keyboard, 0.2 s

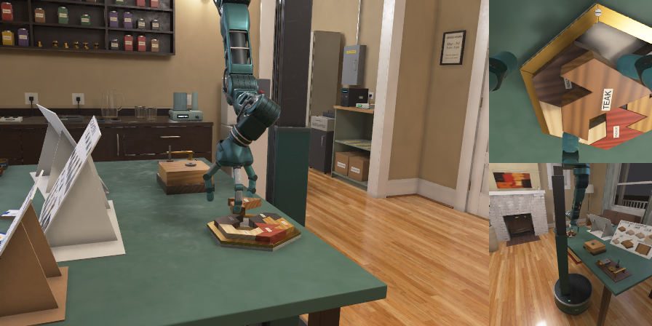R -22 308 1041, -1 100 1, 95 2 -31, 101, tips 0 -61 152, 48 27 153, -52 30 152. Base. Camera 386, 1 20 98, 100 -3 0

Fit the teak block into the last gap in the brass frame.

> d8 f9 w13 q5 x15
